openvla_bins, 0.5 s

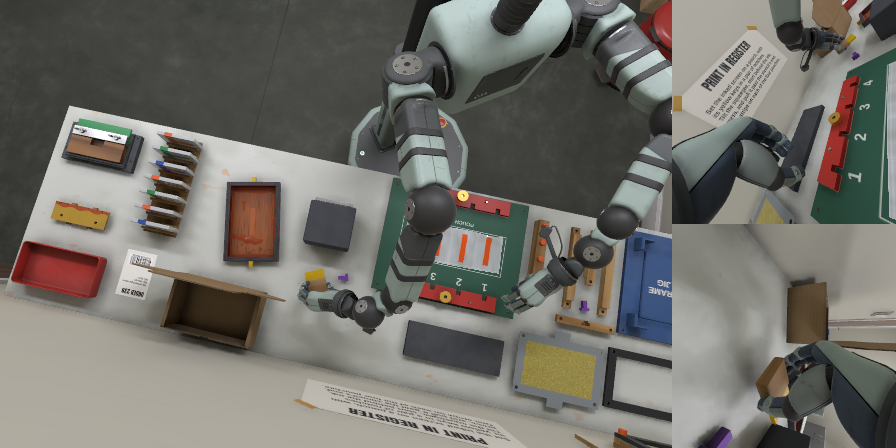R -47 167 1042, -16 -35 92, -96 26 -7, 44, tips 13 11 104, 16 67 105, 4 67 105, -11 59 102. L 413 165 955, -21 34 92, 71 -59 38, 24, tips 12 -21 105, 18 -57 105, 4 -57 105, -10 -57 102. Base. Camera 1097, 1 -16 -99

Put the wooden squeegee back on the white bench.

126 127 131 128 129 131 90 128 128 128 128 128 128 128 128 128 128 128 128 128 128 128 128 128 128 74 128 128 128 128 128 128 128 128 128 128 128 128 128 128 128
